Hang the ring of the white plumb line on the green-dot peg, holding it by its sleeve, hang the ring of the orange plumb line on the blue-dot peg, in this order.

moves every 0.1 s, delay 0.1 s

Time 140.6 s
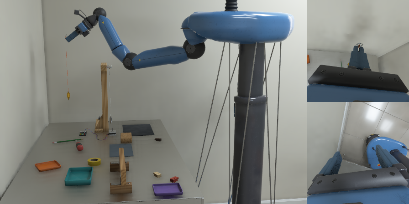C511 R649652874501600505559503419094e635618795 L380519792420560499497497600003e470547774

L523507486503498505500
L529509489502497505500
L536511491502497505500
L542513492503497505500
L546514492503497505500
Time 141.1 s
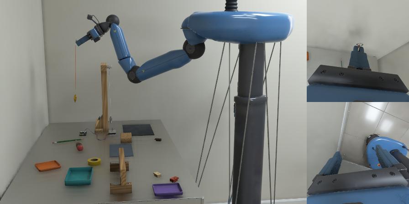C511 R648652873501600505559503419094e635618795 L396524786414551499493491599003e476565773

L548514493503497505500
L548514495503497504500
L549514502503497504500
L550514509502497504500
L549515513501498503500
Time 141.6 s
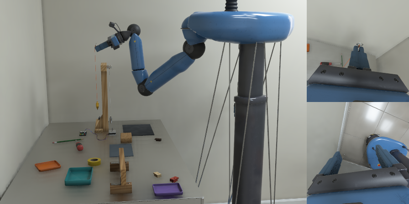C511 R649652873501600505559504419094e635618795 L423532784409542497490484598003e490583775

L545515514500499503500
L536517515498500503500
L527519516495500502500
L522521516493501502500
L520521517493502502500
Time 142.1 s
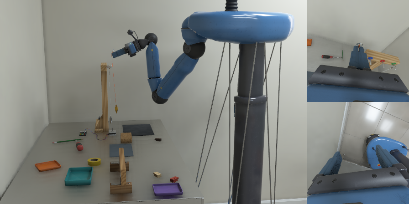C511 R649652873501600505559504419094e635618795 L444541792407537495490488599003e509596781

L517521519495501502500
L512522520496500502500
L503523520
L496523519499499501500
L493520517499499500500
